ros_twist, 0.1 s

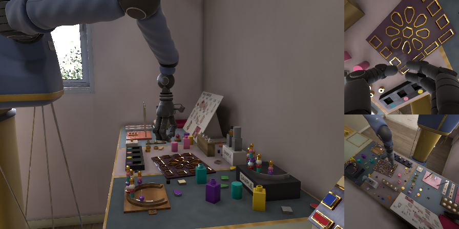R 642 -259 100, 0 -1 -100, -67 -74 1, 16, tips 0 -20 158, 15 19 159, -15 19 160. Camera 384 -1392 393, 24 96 -15, 97 -24 -1

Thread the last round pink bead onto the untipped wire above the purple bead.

twist: {linear: {x: 0.087, y: 0.224, z: -0.023}, angular: {x: -0.01, y: -0.03, z: 0.11}}
gripper: {position: 0.016}
thumb: {thumb_x: 0.000, thumb_y: 0.000, thumb_z: 0.000}
index: {index_x: 0.000, index_y: 0.000, index_z: 0.000}
middle: {middle_x: 0.000, middle_y: 0.000, middle_z: 0.000}
